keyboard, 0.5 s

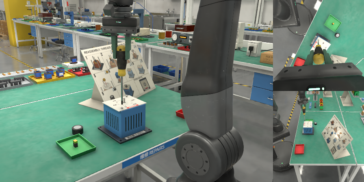R -48 165 844, 0 100 0, -97 0 25, 31. Base. Camera 469, 0 32 95, 100 -1 0

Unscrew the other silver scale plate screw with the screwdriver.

> s1 e61 x9
